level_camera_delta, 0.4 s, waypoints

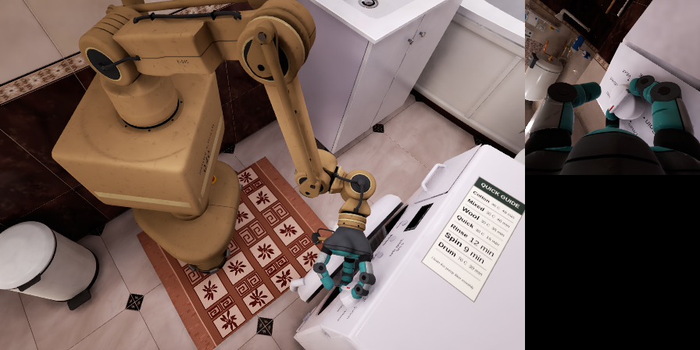R 165 667 113, -23 23 -95, 97 17 -19, 47, tips 0 -28 116, 31 18 119, -32 19 119. Camera 1455, 0 87 50, 100 0 0

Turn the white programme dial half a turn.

R500502499536513466485t500501499i487493494m514492494
